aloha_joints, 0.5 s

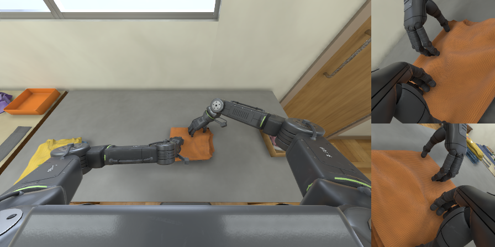R joints 61 31 -84 77 104 -61 -75, 482 -69 811, 0 0 -100, -31 95 0, 59, tips 13 4 105, 18 75 106, 3 75 105, -11 76 102, -23 77 91. L joints 44 35 -89 122 9 -78 75, 385 33 812, 0 0 -100, -96 27 0, 59, tips 13 -3 105, 18 -75 105, 3 -76 105, -11 -75 102, -23 -76 91. Torso joints 747. Base. Head 0 54. Camera 126 0 1407, 58 0 -82, 0 -100 0
[0.774, 0.606, -1.546, 2.130, 0.162, -1.363, 1.317, 0.74, 0.013, -0.003, 0.105, 0.018, -0.075, 0.105, 0.003, -0.076, 0.105, -0.011, -0.075, 0.102, -0.023, -0.076, 0.091, 1.059, 0.545, -1.469, 1.342, 1.824, -1.061, -1.311, 0.73, 0.013, 0.004, 0.105, 0.018, 0.075, 0.106, 0.003, 0.075, 0.105, -0.011, 0.076, 0.102, -0.023, 0.077, 0.091, 0.747, 0.000, 0.000, 0.000, 0.001, 0.951]

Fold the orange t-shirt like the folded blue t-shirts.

[0.763, 0.596, -1.549, 2.085, 0.150, -1.327, 1.314, 0.74, 0.013, -0.004, 0.104, 0.018, -0.075, 0.105, 0.003, -0.075, 0.105, -0.011, -0.075, 0.102, -0.024, -0.077, 0.091, 1.041, 0.531, -1.468, 1.311, 1.821, -1.053, -1.335, 0.74, 0.013, 0.003, 0.105, 0.017, 0.076, 0.105, 0.003, 0.076, 0.105, -0.011, 0.076, 0.102, -0.023, 0.077, 0.091, 0.747, 0.000, 0.000, 0.000, 0.001, 0.951]
